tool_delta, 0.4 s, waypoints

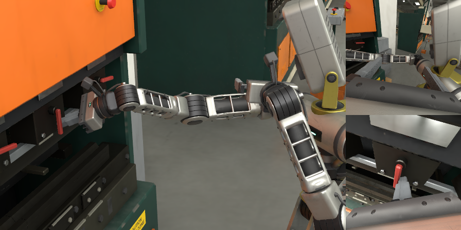R -331 600 1424, -91 39 14, -2 -40 92, 0. L 205 458 1291, -7 15 99, 99 12 5, 110. Camera 1832, -1 38 92, 100 3 0

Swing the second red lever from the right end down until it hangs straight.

R495504484502499499500 L499498498500500500500
